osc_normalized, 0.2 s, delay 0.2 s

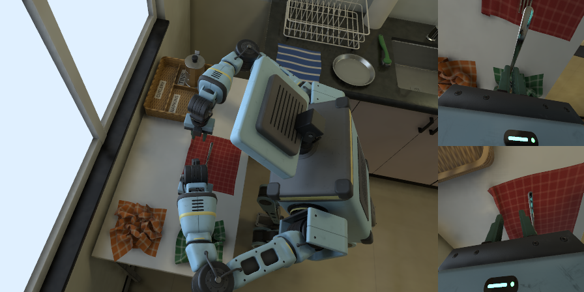R 495 -112 70, 0 0 -100, -100 1 0, 34. L 449 158 84, 0 -1 -100, -100 1 0, 6. Base. Camera 369 554 1183, 3 -50 -87, -98 -19 7

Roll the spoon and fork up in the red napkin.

[0.117, -0.138, 0.022, 0.000, 0.000, 0.000, 0.31, 0.000, 0.000, 0.000, 0.000, 0.000, 0.000, 0.90, 0.000, 0.000, 0.000]
